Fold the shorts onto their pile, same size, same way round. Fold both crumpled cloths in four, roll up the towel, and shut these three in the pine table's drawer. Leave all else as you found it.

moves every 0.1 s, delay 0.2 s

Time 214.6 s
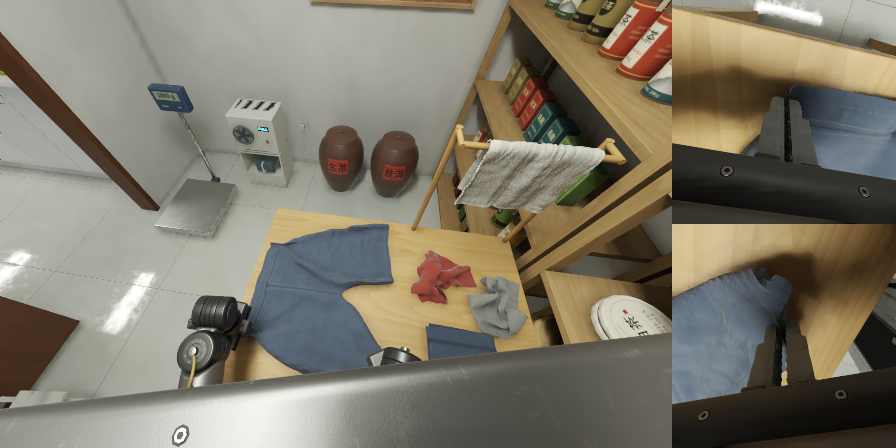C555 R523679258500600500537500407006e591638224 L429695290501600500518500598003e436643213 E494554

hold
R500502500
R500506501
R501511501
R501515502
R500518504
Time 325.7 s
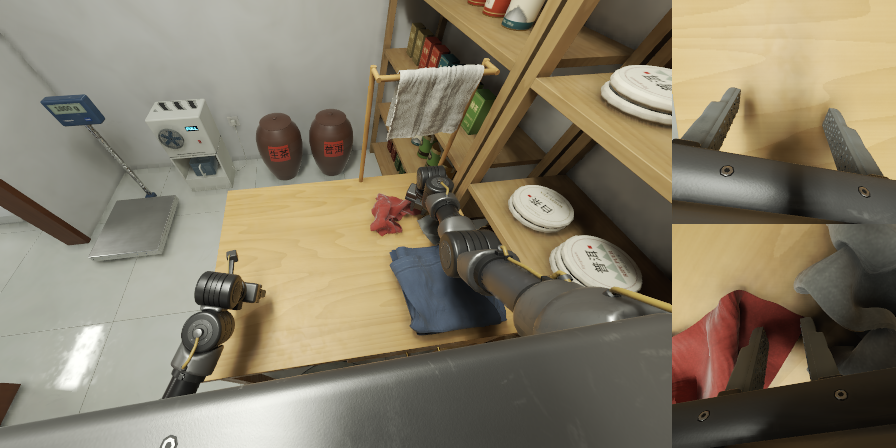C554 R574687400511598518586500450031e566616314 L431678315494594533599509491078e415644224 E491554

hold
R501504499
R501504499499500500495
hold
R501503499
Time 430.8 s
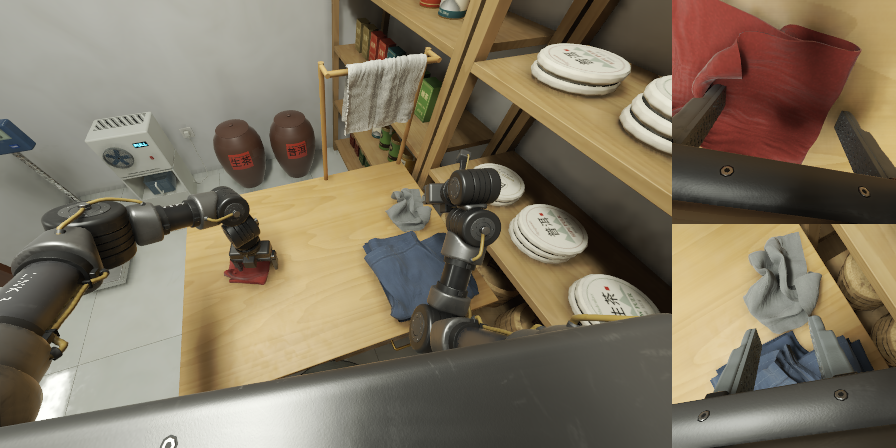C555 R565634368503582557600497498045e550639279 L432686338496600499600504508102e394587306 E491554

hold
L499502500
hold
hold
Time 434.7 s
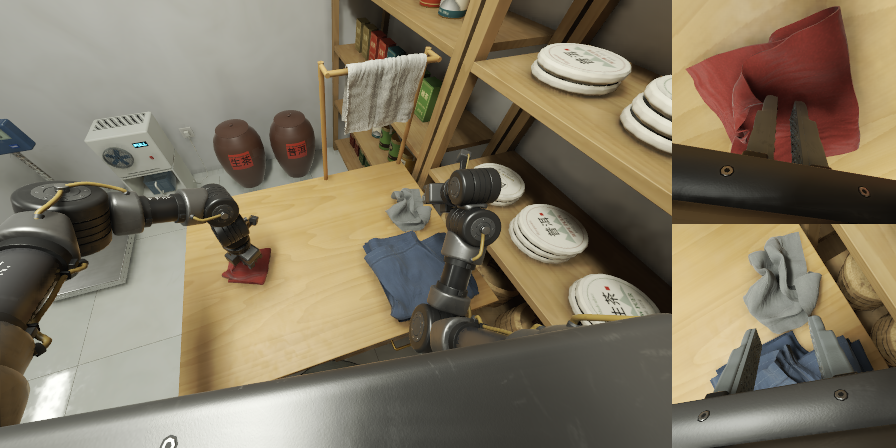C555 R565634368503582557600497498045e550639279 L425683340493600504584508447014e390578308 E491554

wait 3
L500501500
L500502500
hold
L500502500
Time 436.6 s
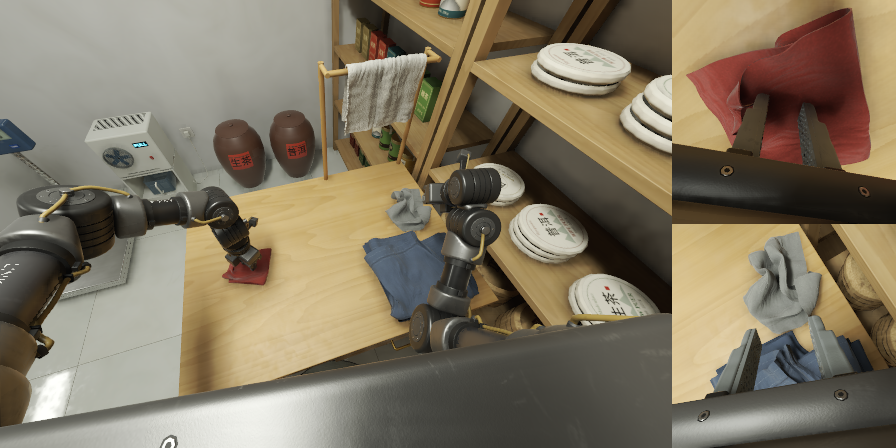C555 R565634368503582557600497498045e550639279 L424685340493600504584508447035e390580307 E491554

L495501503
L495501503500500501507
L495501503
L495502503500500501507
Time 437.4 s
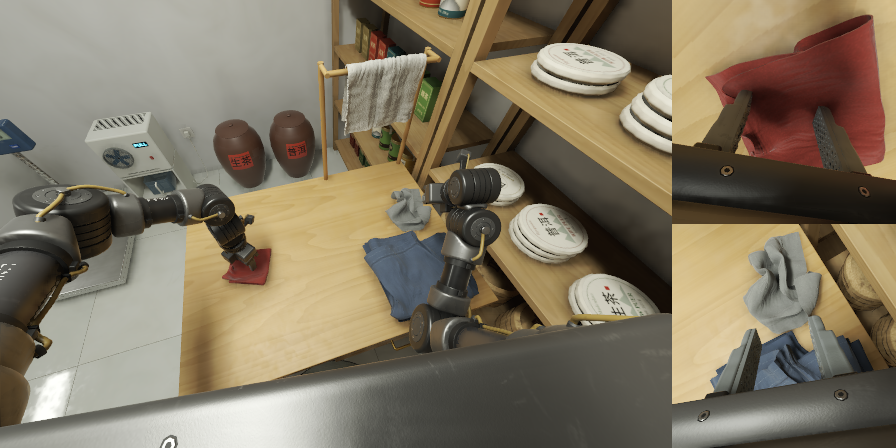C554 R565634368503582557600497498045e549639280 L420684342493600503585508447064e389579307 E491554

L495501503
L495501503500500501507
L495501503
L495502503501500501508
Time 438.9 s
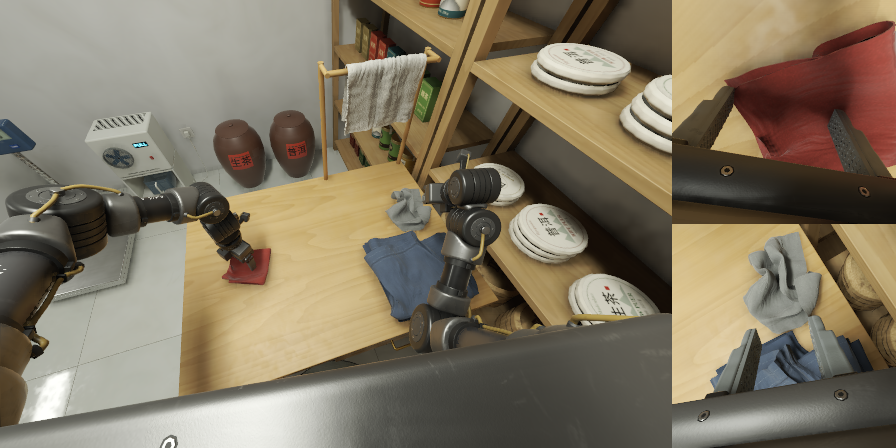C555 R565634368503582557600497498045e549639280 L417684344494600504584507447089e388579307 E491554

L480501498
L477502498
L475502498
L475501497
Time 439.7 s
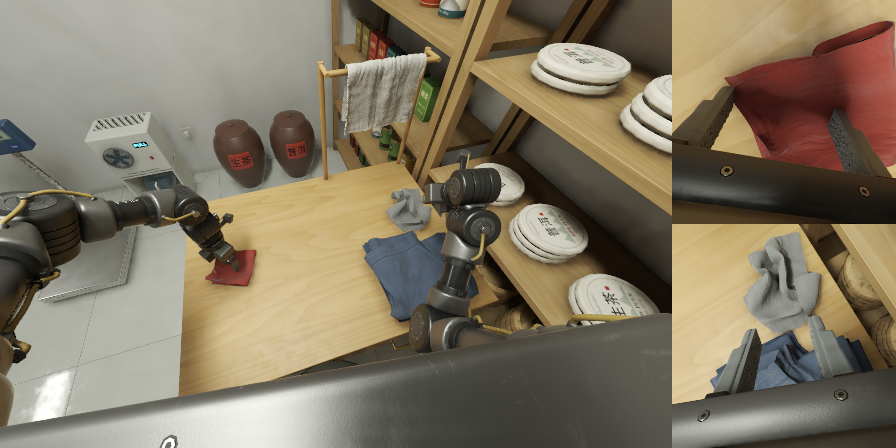C555 R565634368503582557600497498045e550639279 L403684343493600504585508447088e378577301 E491554

L485501498e495495498
L490501499e497497499
L494501499
hold
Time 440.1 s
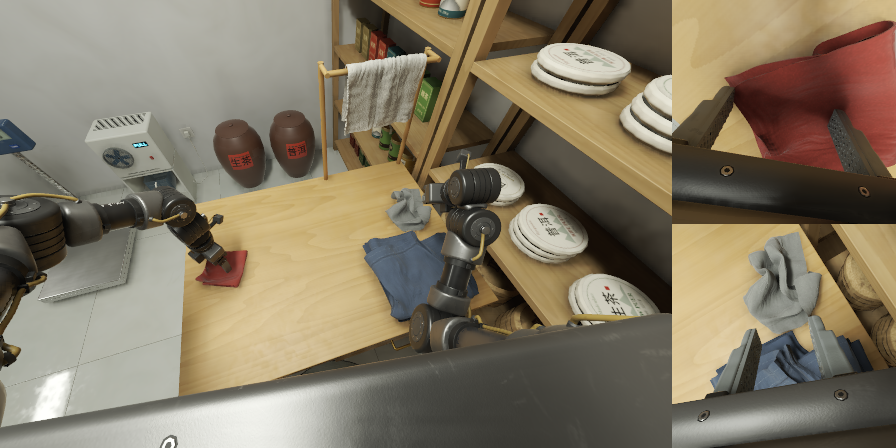C555 R565634368503582557600497498045e550639280 L397684342493600504585508447088e376576300 E491554

hold
hold
L500497500500500500497
L500491500500500500493
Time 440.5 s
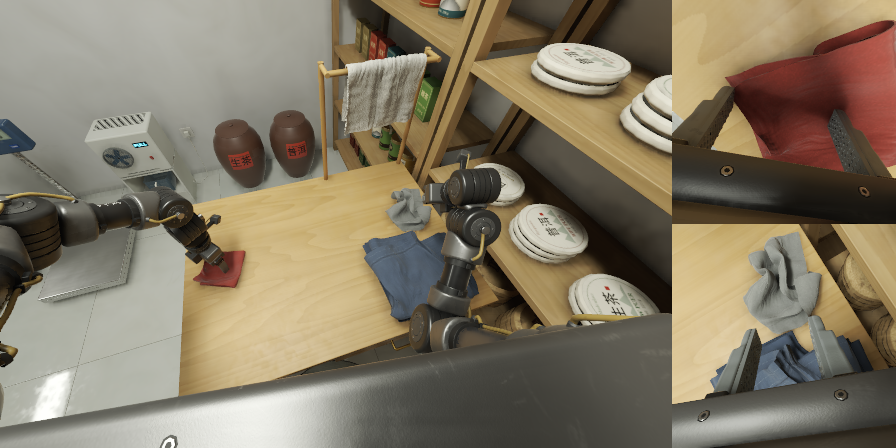C555 R565634368503582557600497498045e550639279 L396684342493600504585508447088e375576299 E491554

L499483500
L500475500500500501494
L502469500502503500500
L504466499505506499494
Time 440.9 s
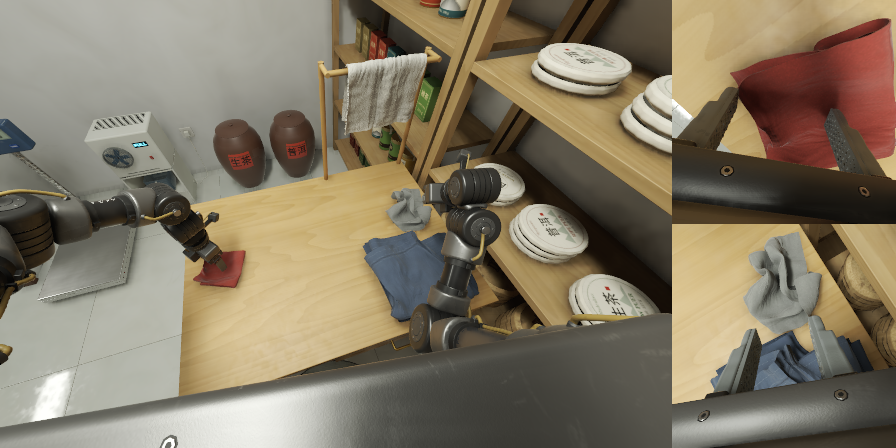C555 R565634368503582557600497498045e550639279 L396680342493600504585508447076e374574299 E491554

L506466497507510499500e479477487
L511466494509512499493e479477486
L517468490509512499500e481480486
L522469485510512498494e482483485
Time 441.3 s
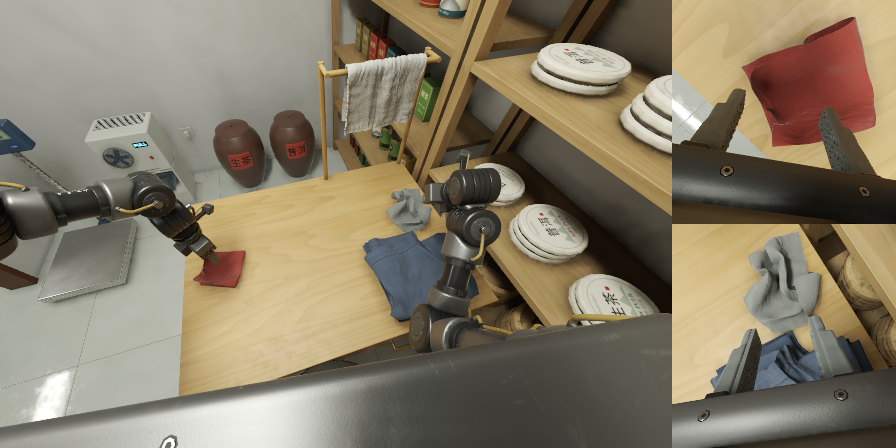C555 R565634368503582557600497498045e550639279 L397668341495599511580511441063e368567296 E491554

L527471482509513498500
L530473479509513498495
L530477479508511499500
L527482481507509499500
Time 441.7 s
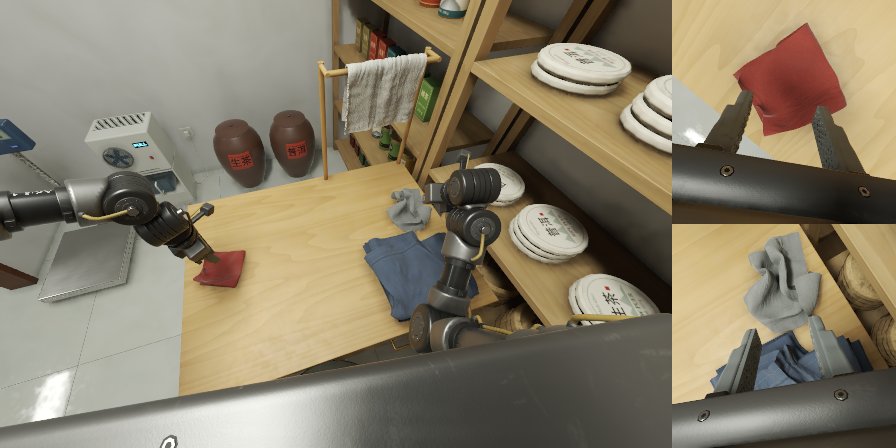C555 R565634368503582557600497498045e550639279 L406656336499597525569518430051e361559291 E491554

L521488485505507499500
L515492490503505499500
L508496495
hold
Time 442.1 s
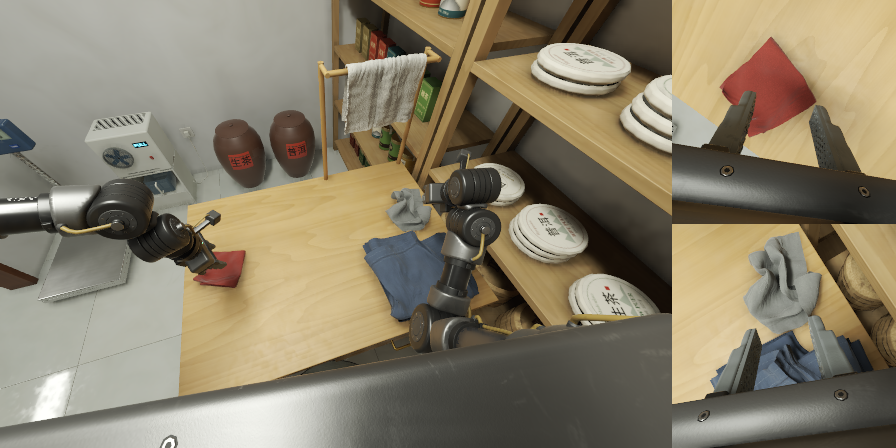C555 R565634368503582557600497498045e550639280 L415649329504594533561524424051e359557289 E491554

hold
L500500500
hold
R498500500 B501500498
R496500498500499500500 L502500501501501500500 B503500494
R495500497 L505500503 B506500489
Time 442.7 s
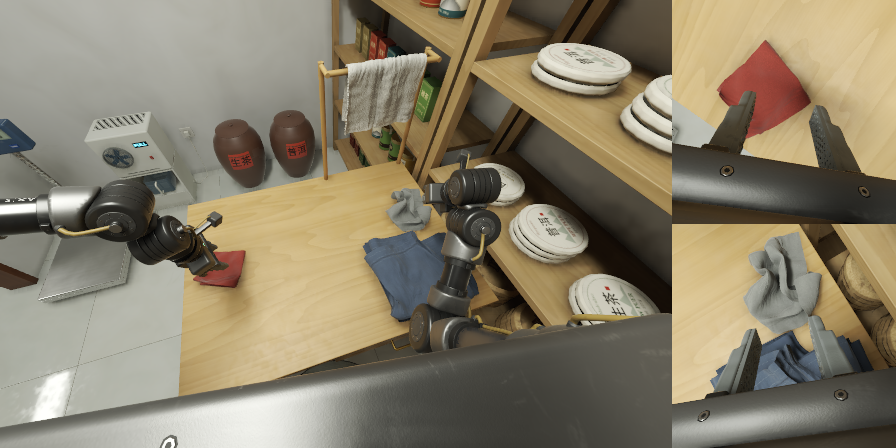C555 R565634368503582557600497498045e550639279 L417649328505594533560524424051e360557289 E491554

R496500496 L507500506500502500500 B507500486
R496501496500499500500 L507500506 B507500486
R496501497 B506500489
R493500499500498500500 L500500498
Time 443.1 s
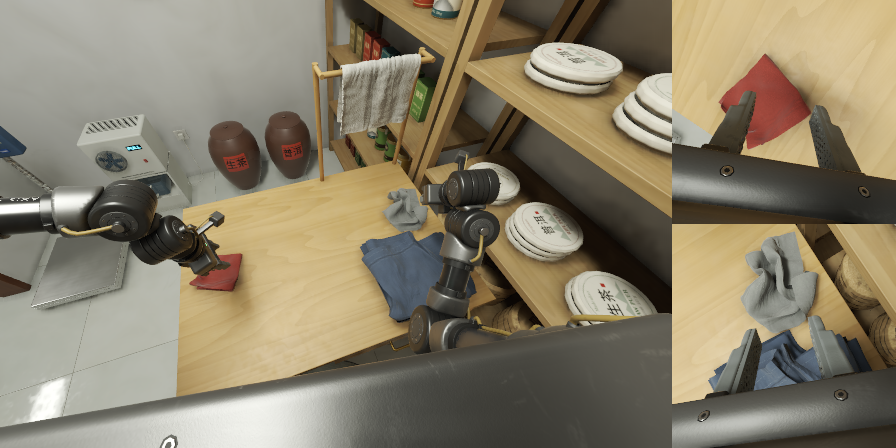C554 R564633367503582558600497499045e549639279 L418649329505594534559525423051e361557290 E491554

R491499502500498500500 L494500495500499500500
R489499503500498500500 L492500493
R491499502 L493500494500498500500
R495499502500499500500 L497500497
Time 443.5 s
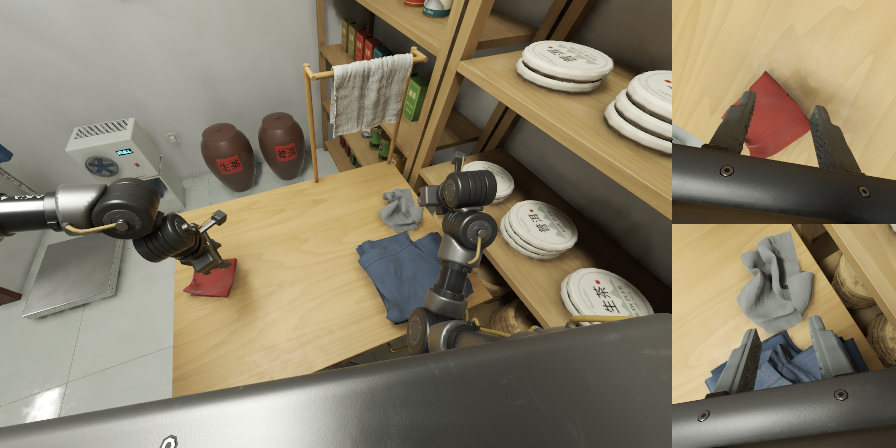C555 R561634366502582557600497501045e548639278 L418649329505594533559524423051e361557290 E491554

R499500502 L499500500
hold
hold
hold
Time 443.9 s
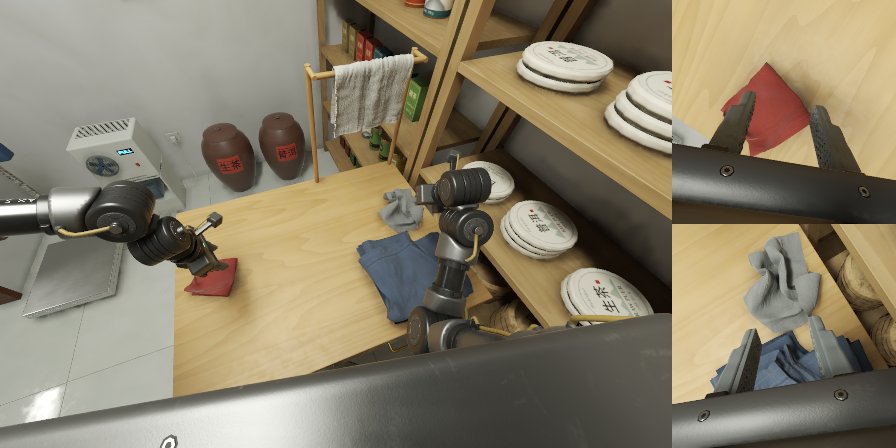C555 R559633367501582557600497503045e548639279 L417649328504594533560524424051e360557289 E491554

R501503502499500500500
R502509506497500500497
R504516512495500500500
R505522517493499500500
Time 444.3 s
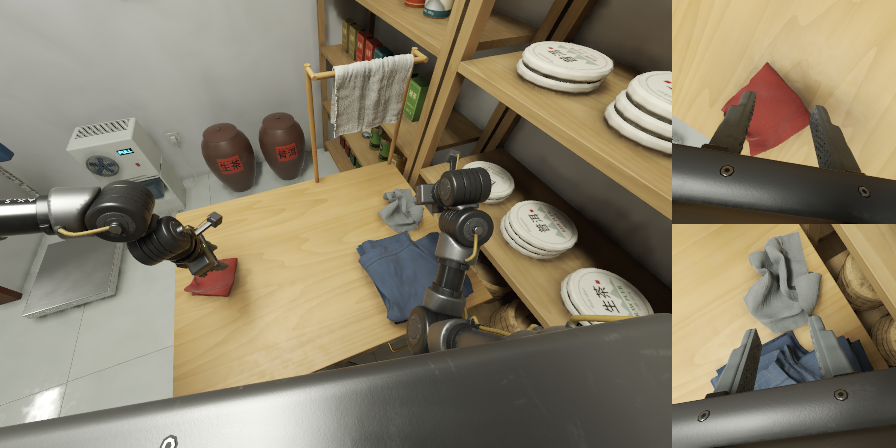C554 R559634368501582557600497503045e549638280 L417649328504594533560524424051e360557289 E491554

R507529522491499500500
R508533525490499500500
R509536527489499499500
R509536527489499499500
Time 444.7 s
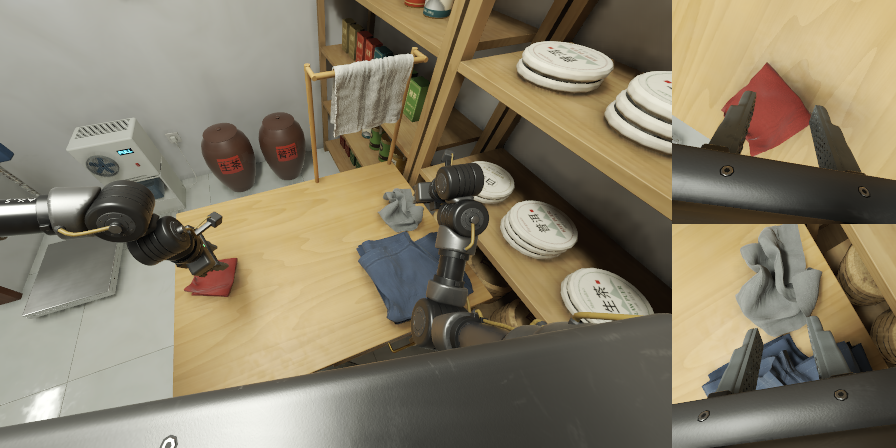C555 R561642374500587550600497504042e551637283 L417649328504594533560524424051e359557289 E491554

R508532524490499500500
R506526519492499500500
R504519514494499500500
R503513509496499500500
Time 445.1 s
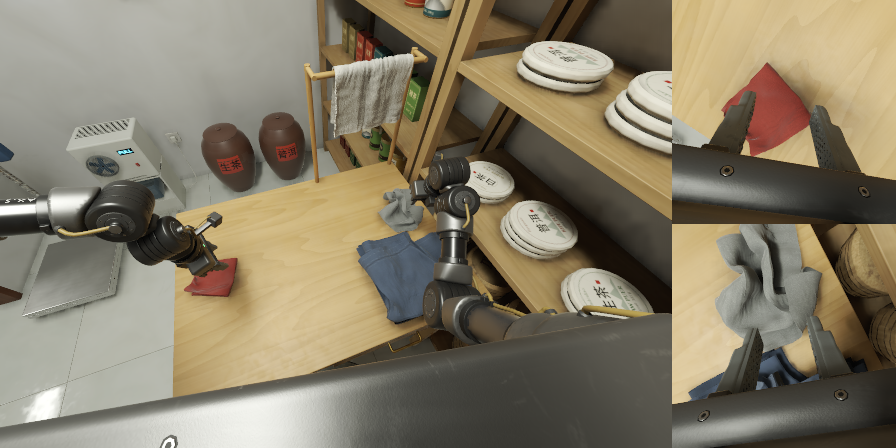C555 R564655384501593537600497505042e558633292 L417649328504594533560524424051e359557289 E491554

R501506505
hold
hold
R500500500
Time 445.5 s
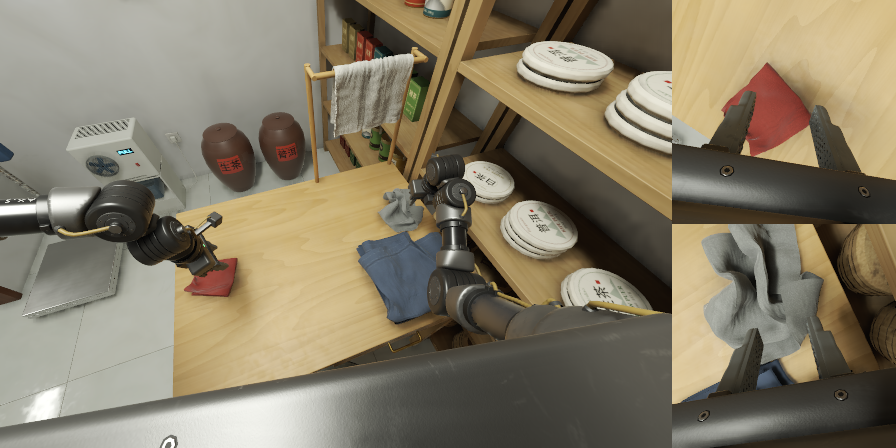C555 R565661388500595531600498507042e560630297 L417649328504594533560524424051e360557289 E491554

hold
R499500500 B500500499
R498500499 L501500500 B501500497
R496500498 L503500501500501500500 B503500494
R496500497500499500500 L505500503 B505500491
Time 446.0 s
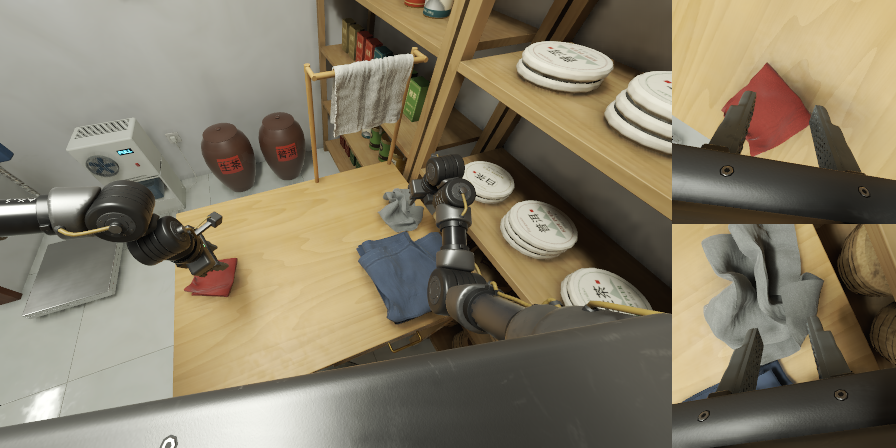C555 R565661388500595531600498507042e561630297 L417649328504594533560524424051e360557289 E491554

R494500497 L506500505500501500500 B506500488
R492501496500498500500 L506500506500501500500 B508500485
R488501495500498500500 L506500504500502500500 B509500482
R486500495500497500500 L506500504500502500500 B510500480
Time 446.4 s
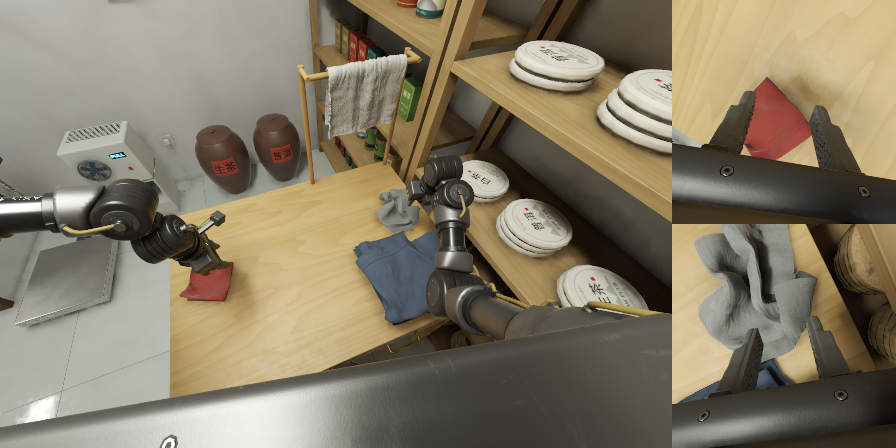C555 R563661387500595531600498508042e560631296 L418649329505594533559524423051e360558289 E491554

R482500496500497500500 L505500503 B511500478
R480500496500496500500 L504500503500501500500 B512500477
R477500496500495500500 L503500502500501500500 B512500476
R475500496500495500500 L503500502 B512500475
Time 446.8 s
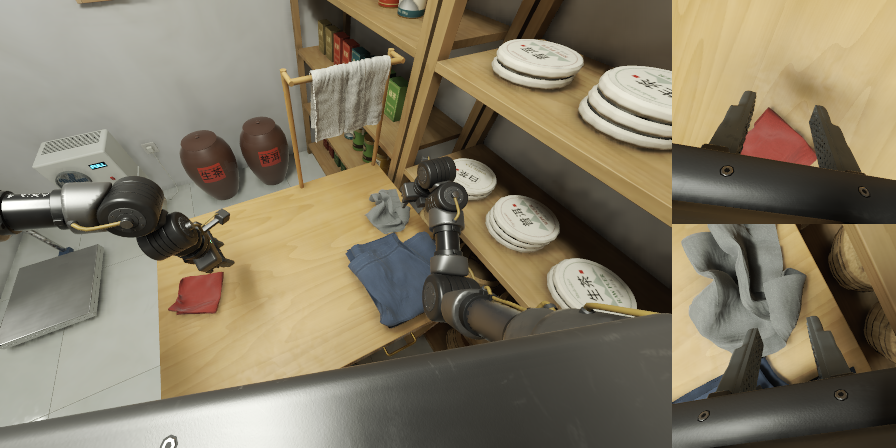C554 R557661385499595531599497511042e557632295 L420649331505594533558524422051e362558290 E491554

R473500495500495500500 L503499501 B512500475
R473500495500495500500 B512500476
R473500496500495500500 L500500500 B512500477
R473499496500495500500 B512500477
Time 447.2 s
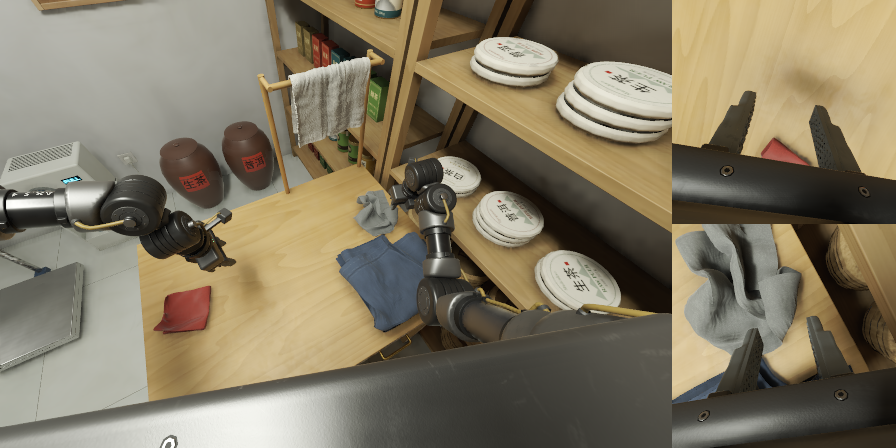C555 R548661383497595531598497518042e554632293 L421649331506594533557524422051e363558291 E491554

R474500496500495500500 L498500499 B511500479
R475500497500495500500 L498500499 B509500481
R476500497500496500500 L497499497500499500500 B508500484
R478499497500496500500 L496499496 B507500486
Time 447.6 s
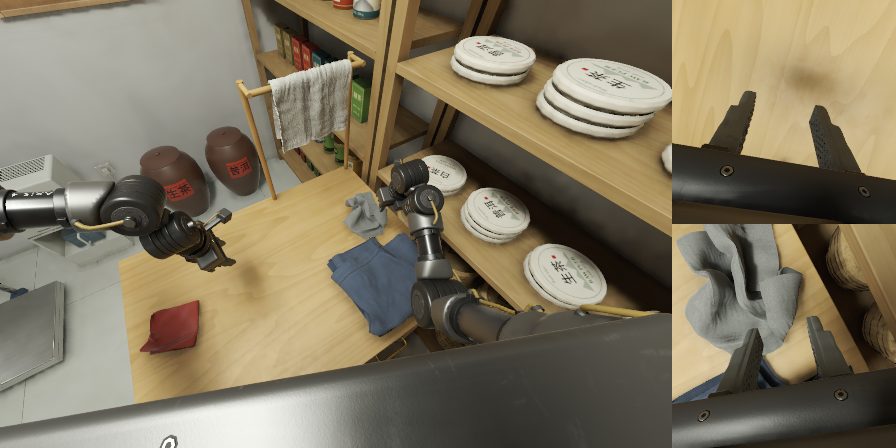C555 R538661382495595531597497524042e551633292 L421649331506594533557524422051e363558291 E491554

R480499498500497500500 L495500495500499500500 B506500490
R483500499500497500500 L494500496500499500500 B504500493
R486500500500497501500 L494500495500498500500 B502500496
R489500500 L494499495
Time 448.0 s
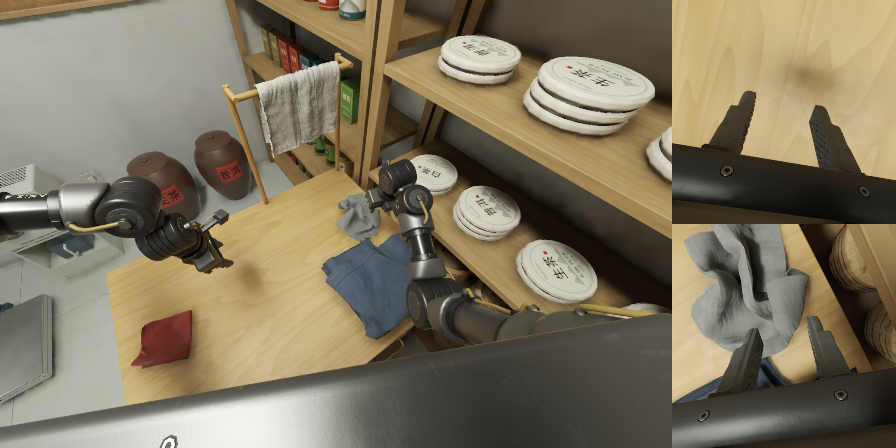C555 R530661381494595530596497529042e548632292 L419649330505594533558524422051e361558291 E491554

R492499500500498500500 L495500495500498500500
R494499501 L495500496
R496500501
R498500501
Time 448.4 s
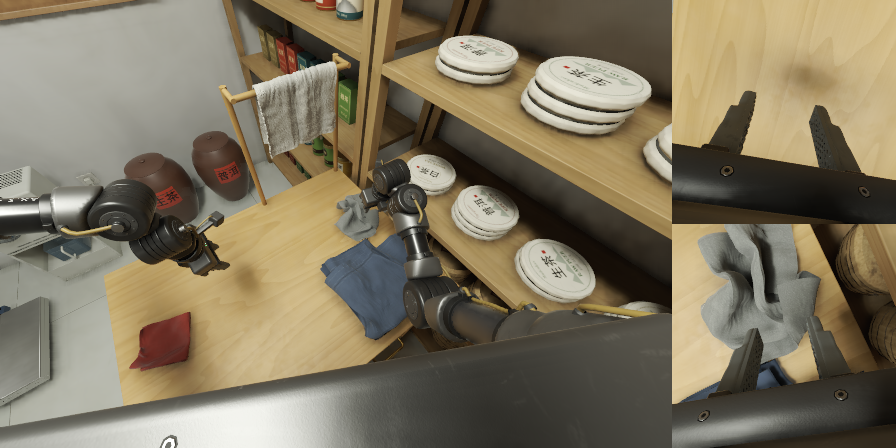C554 R526661381493595530595497532042e547632293 L417649329505594533560524424051e360558290 E491554

hold
hold
L505501502500500499500
L510502506500500498497
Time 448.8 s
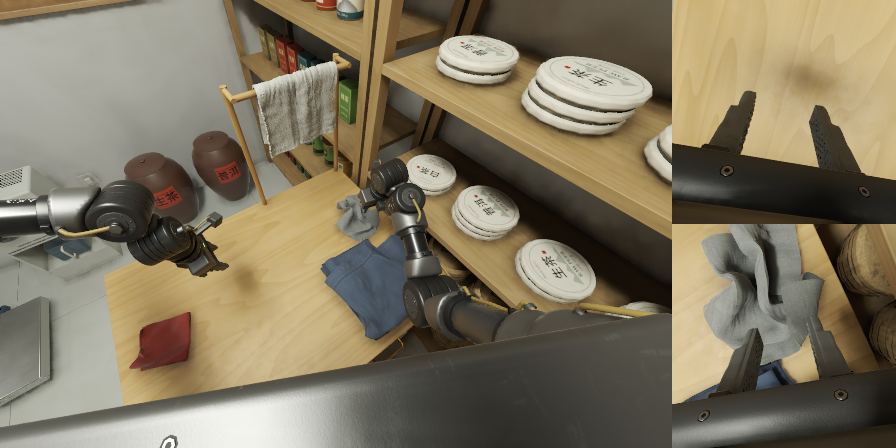C555 R525661382493595530595497532042e547631294 L417649328505594533560524424051e359558289 E491554

L519505512501500497500
L526506517501500496500
L535508522501500495500
L540509526502499494500
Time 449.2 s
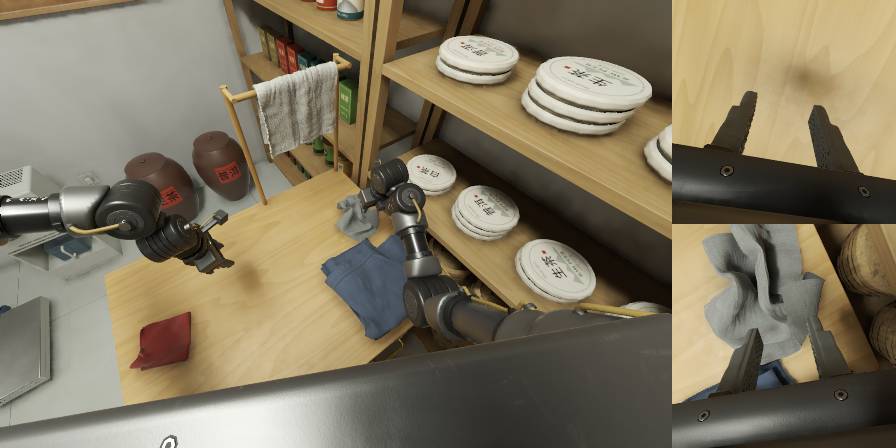C555 R525661382493595530595497532042e547631294 L423650332508594534561523424048e363560292 E491554

L543510528502499493500e526514521
L544510528502499492497e527512520
L544510528502500492500e528514518
L544510528502500493500
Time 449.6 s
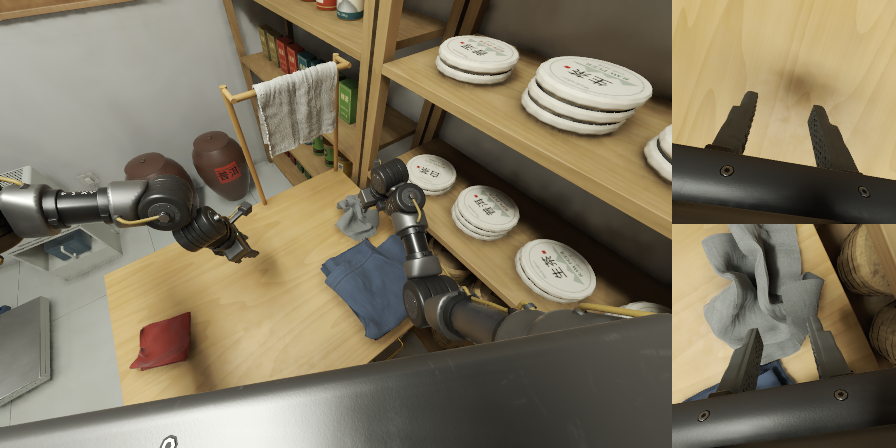C555 R525661381493595530595497532042e547631294 L436653341514592536563519425045e370564298 E491554

L544510528502500493500
L543509528502499493500
L543510527502499493500
L543509528502500492497e532515512
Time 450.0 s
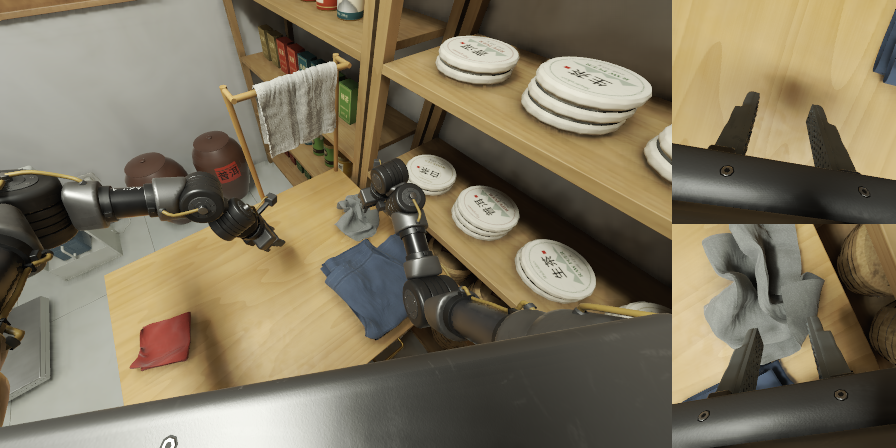C555 R525661382493595530595497532042e547631294 L453658352523590537565515425045e381570305 E491554

L543510528502500493500e533515511
L543509528502500493500e535513511
L544510528502499493500e537516509
L543509527502499493500e537515507
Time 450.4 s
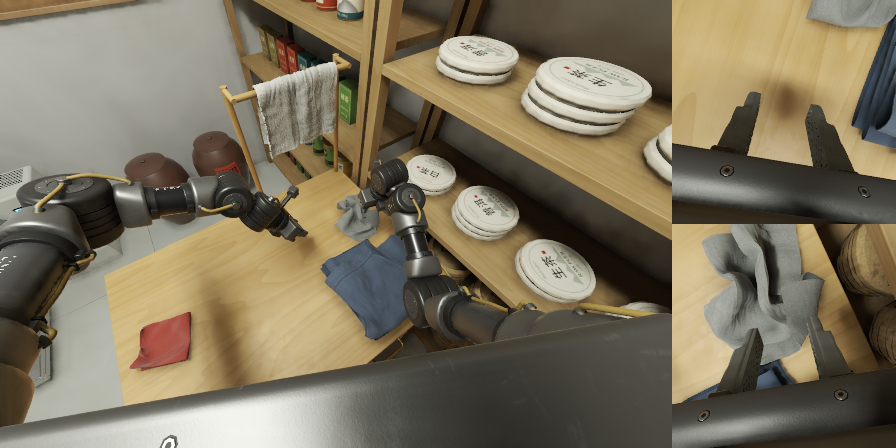C555 R525661382493595530595497532042e547631294 L469661362531587539567510426042e393576310 E491554

L538508525502499493500e534514505
L532507521502500494500
L523505516502500496497
L516503510501500497497
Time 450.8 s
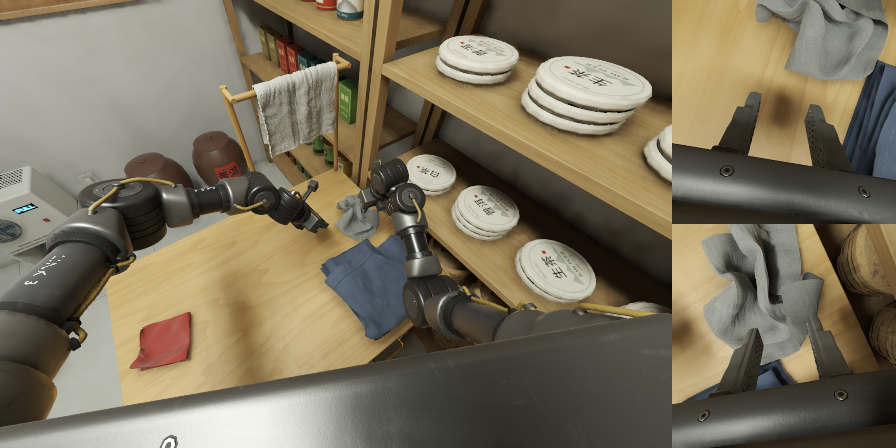C555 R525661381493595530595497532042e547631294 L484665372538583541568505427042e408582313 E491554

L508501505
hold
hold
hold
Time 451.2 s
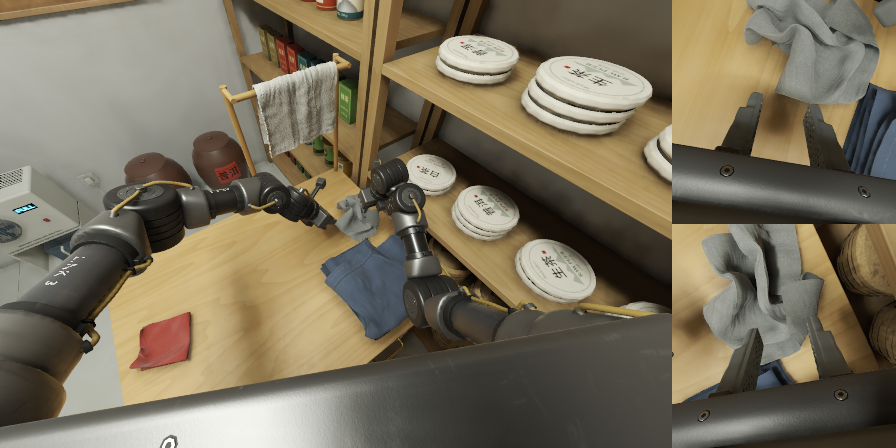C555 R525661382493595530595497532042e547631294 L490666376541581542568504427039e415584314 E491554

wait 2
L504500499500500501500
L509501499
L516502498499500502500
L520505497499501503503
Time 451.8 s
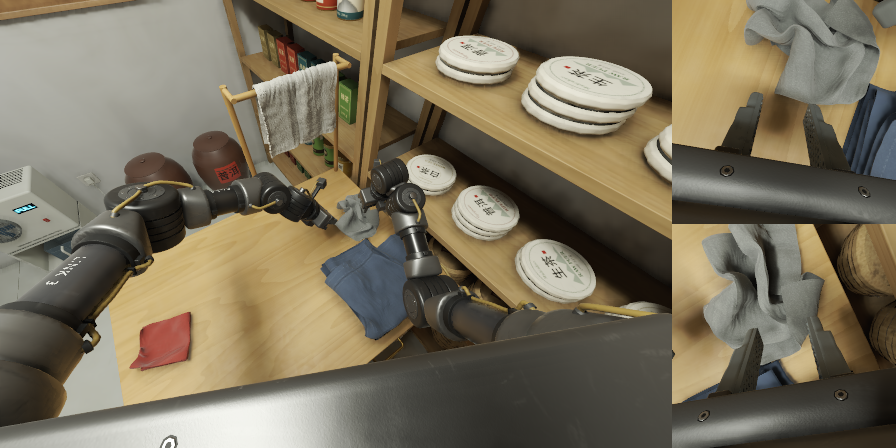C555 R525661382493595530595497532042e547631294 L491666376540581542568504427039e415584314 E491554

L524507496498501504500
L525511496498501505504
L523513498498501505500
L519516499498501505500
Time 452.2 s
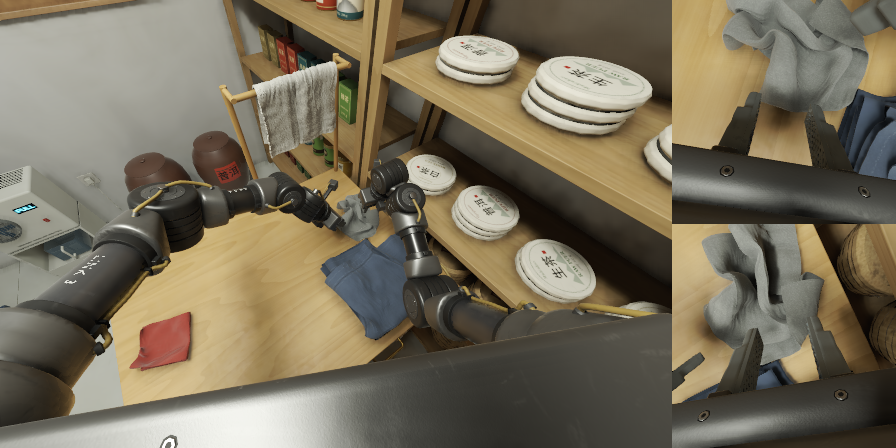C555 R525661382493595530595497532042e547631294 L499668375538583540567506426043e423585315 E491554

L513518501499500504500
L509520503499500503500
L505520504
L504519503
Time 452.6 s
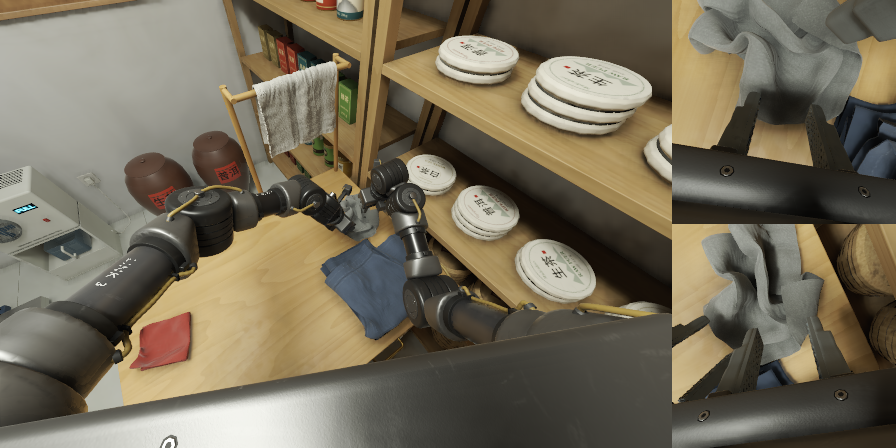C555 R525661382493595530595497532042e547631294 L505675375532587538566508425043e439588313 E491554

L502516502
L501511501
L500506500
hold
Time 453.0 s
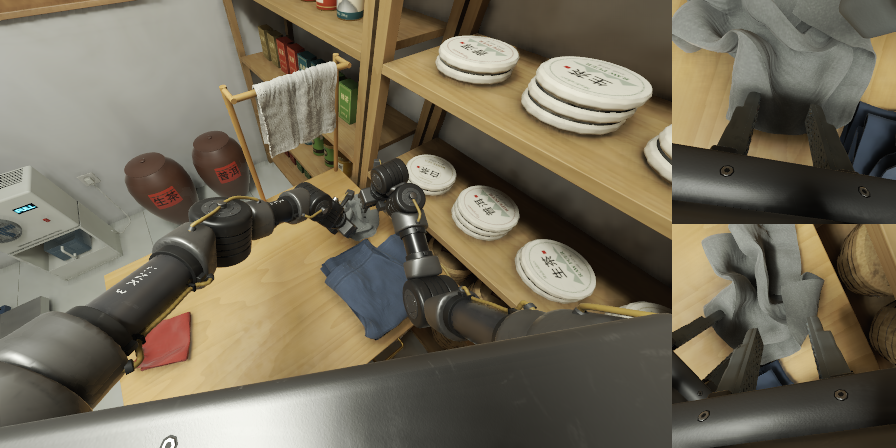C555 R525661382493595530595497532042e547631294 L507681376532587538566508425043e445591311 E491554

L500500500
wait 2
L500500500
L500502500
L500504500
L500504500
L500504500
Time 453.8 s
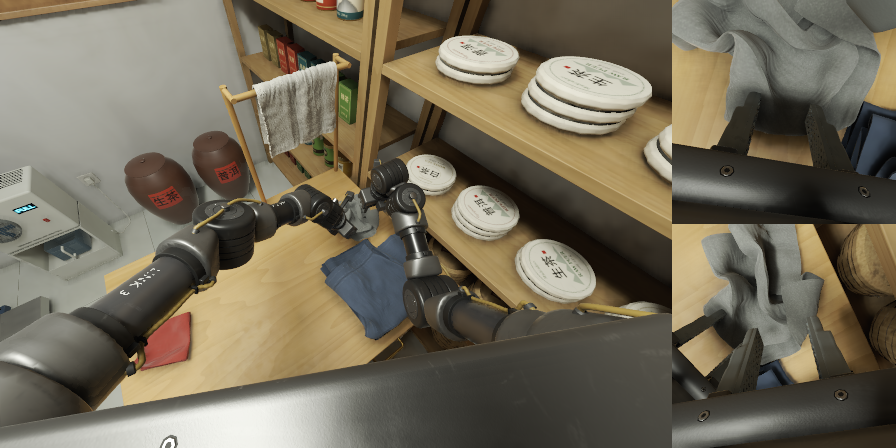C555 R525661382493595530595497532042e547631294 L507682376532587538566508425043e446592310 E491554

L500504500
L500505500
L500500500
hold
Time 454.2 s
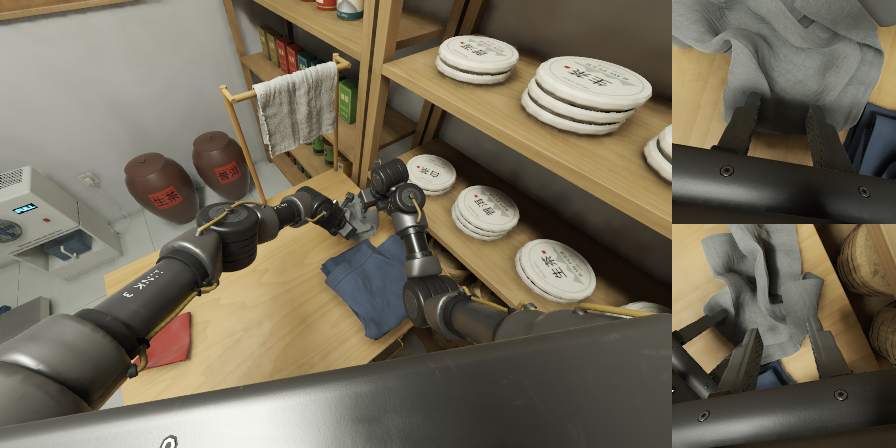C555 R525661382493595530595497532042e547631294 L507684376532587538566508425043e447593310 E491554

hold
hold
hold
hold
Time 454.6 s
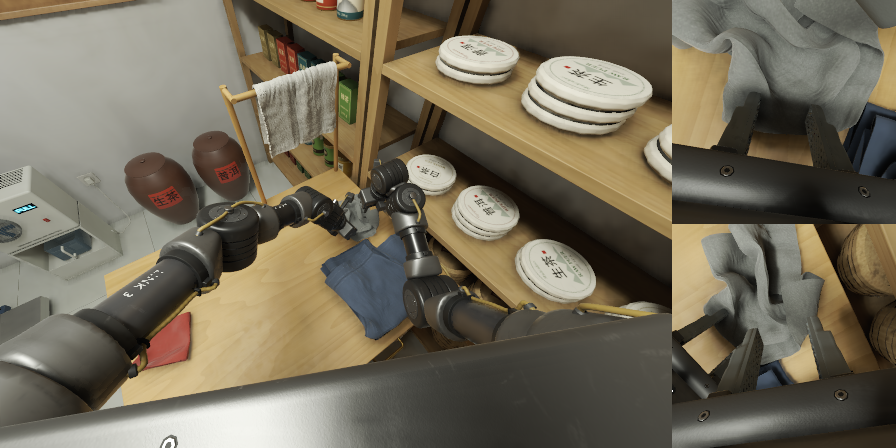C555 R525661381493595530595497532042e547631294 L507684376532587538566508425043e447593309 E491554

L499500499
L496501499499501499500
L492502498498501498500
L487504497497502496500
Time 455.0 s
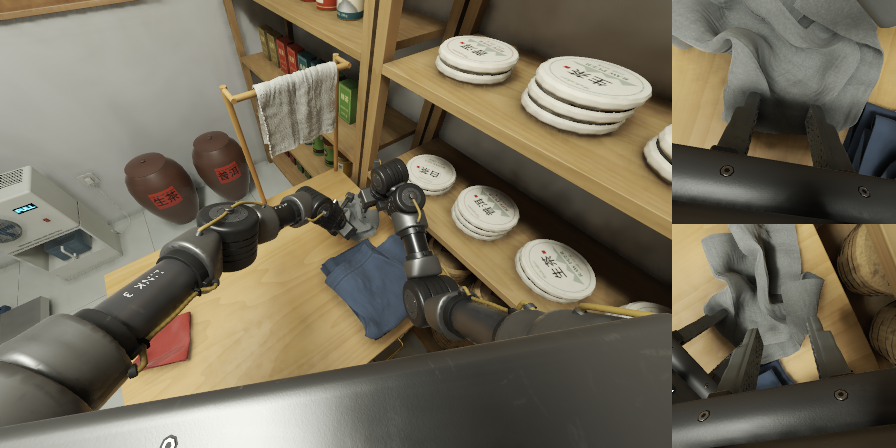C555 R525661382493595530595497532042e547631294 L507684376532587538566508425043e447593310 E491554

L482505495496502496500
L475506493496502497500
L471508492
L469511491498501501500
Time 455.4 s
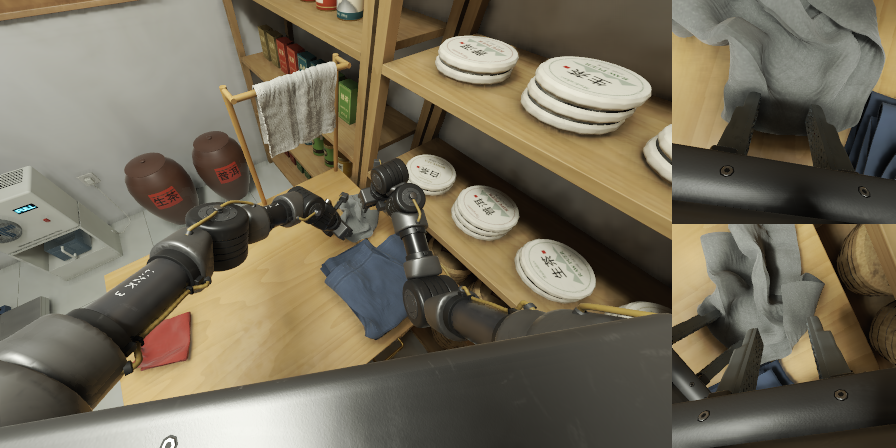C554 R525661382493595530595497532042e547631294 L503684376537586534565503424044e441594311 E491554

L468513490498501503500
L466515488497502504500
L465517487
L464518486497501504500
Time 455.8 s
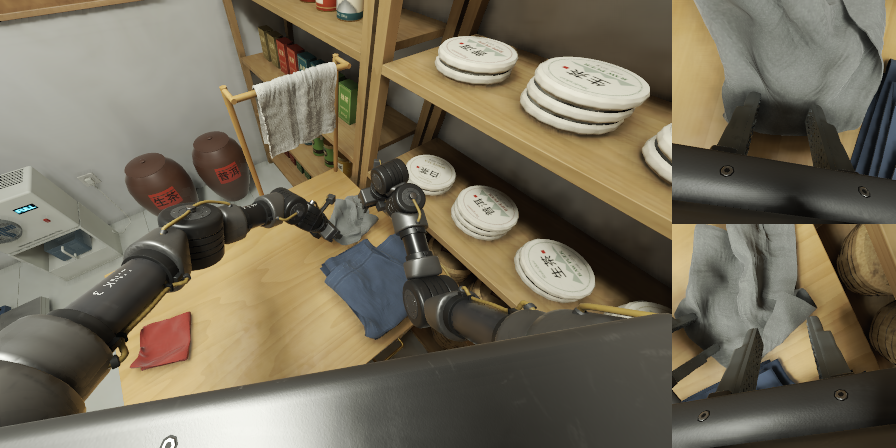C554 R525661382493595530595497532042e547632294 L494684373539586532564500423044e429594312 E491554

L463520484497501505500
L463521482496502505500
L464522480496502505500
L464523478496503506500
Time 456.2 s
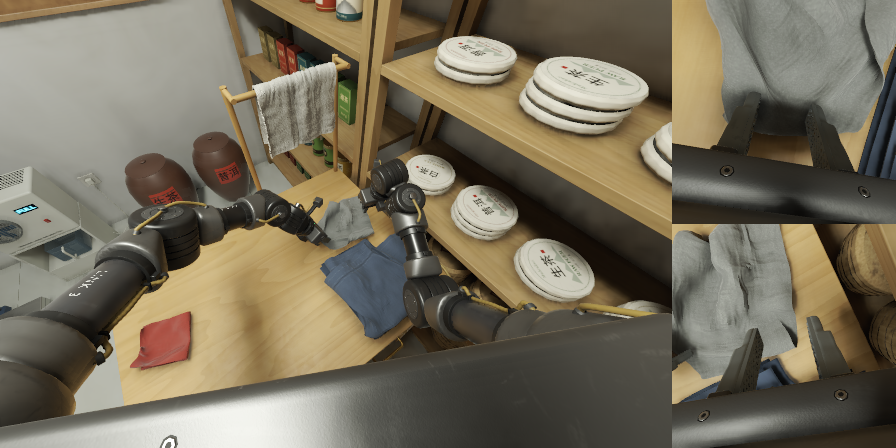C554 R525661382493595530595497532042e546632295 L483684370538587531562500422044e417594311 E491554

L464523475496504507500
L464524473495505507500
L464524473495505507500
L464524472495505507500
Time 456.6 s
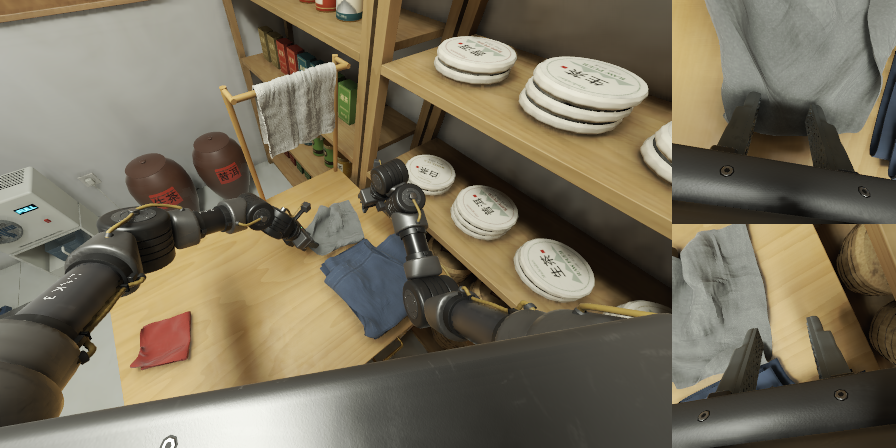C554 R525661382493595530595497532042e546632295 L472685363537589528559500419043e403593308 E491554

L464524471496506508500
L464524470496506507500
L464524470496506507500
L464524469495505507500
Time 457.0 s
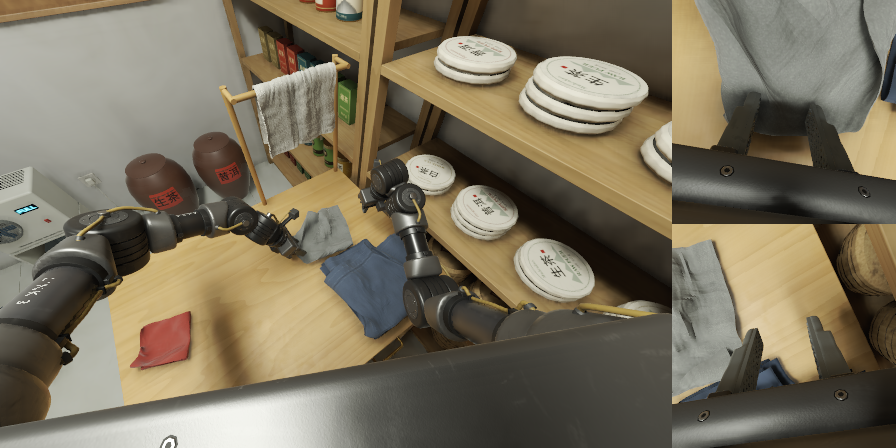C554 R525661382493595530595497532042e546632295 L463685356536590524555500416043e396592306 E491554

L465523469496505508500
L465522469496505508500
L465522469496506507500
L465521469496506507500
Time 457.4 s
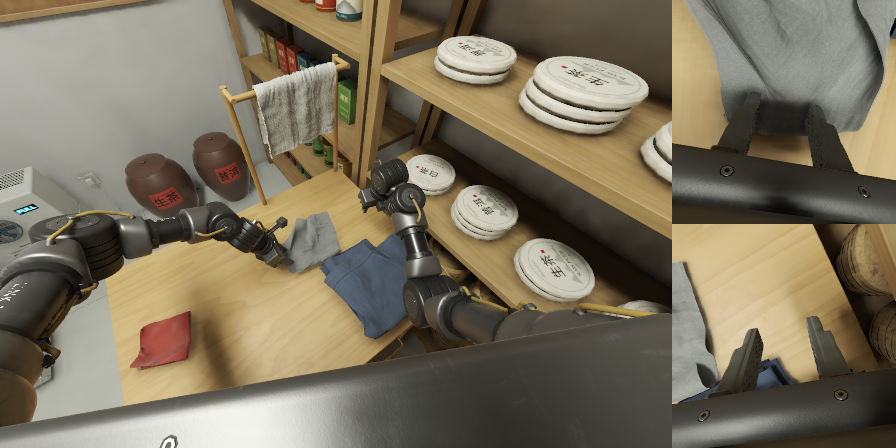C554 R525661382493595530595497532042e546632295 L452685347533592519549501413043e384589301 E491554

L466521468496506507500
L467520468497506507500
L468519468497507507500
L468518467497507507500
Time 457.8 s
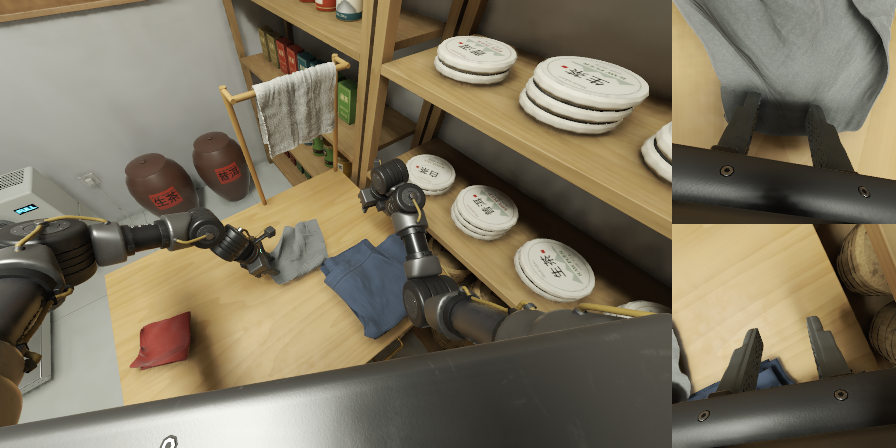C554 R525661382493595530595497532042e546632295 L444685339531594515544500410043e378588298 E491554

L469517467497507506500
L470516466498506506500
L471515466498506506500
L472515466498506506500
